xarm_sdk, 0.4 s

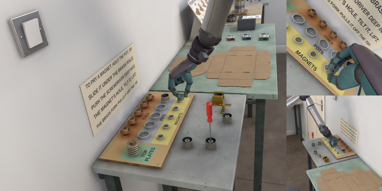R 602 -108 66, -1 0 -100, 95 31 -1, 9, tips 15 35 124, 24 58 125, 7 59 125, -10 42 59, -22 40 54. Base. Camera 242 772 554, 46 -77 -44, -88 -44 -15
arm.set_servo_cartesian([602.2, -108.3, 65.7, -179.6, -0.4, 107.8])
arm.set_gripper_position(78)
arm.move_thumb(14.8, 34.8, 124.1)
arm.move_index(23.7, 58.0, 125.4)
arm.move_middle(6.7, 59.4, 125.1)
arm.move_ring(-9.9, 41.7, 58.6)
arm.move_little(-21.8, 40.3, 53.5)
base.move(0.0, 0.0, 0.0)

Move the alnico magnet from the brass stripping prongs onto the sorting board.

arm.set_servo_cartesian([632.6, -102.1, 40.6, -179.9, -0.2, 95.8])
arm.set_gripper_position(0)
arm.move_thumb(15.8, 38.8, 123.1)
arm.move_index(22.6, 54.6, 124.3)
arm.move_middle(6.6, 56.5, 124.0)
arm.move_ring(-9.9, 41.6, 59.2)
arm.move_little(-20.9, 40.9, 53.0)
base.move(0.2, 0.0, 0.0)
